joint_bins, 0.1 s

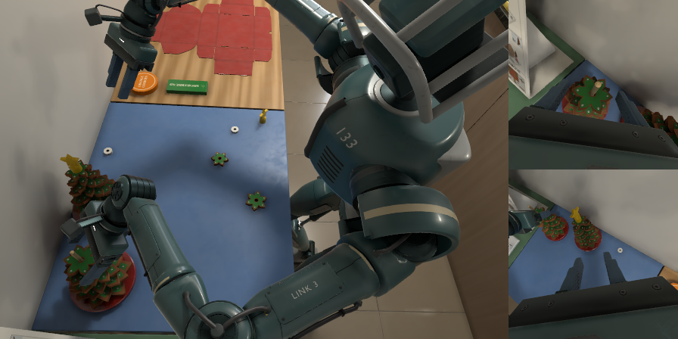R joints 109 40 -94 88 -78 64 4, 584 -121 307, 41 40 -82, 70 -71 1, 39. L joints 92 33 -101 91 -134 82 96, 621 215 154, 61 36 -71, 51 -86 -1, 88. Torso joints 371. Base. Camera 308 422 829, -5 -55 -84, -100 -1 6

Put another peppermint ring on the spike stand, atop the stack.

126 128 128 127 127 127 127 89 129 129 128 132 128 131 130 203 128 128 128 128
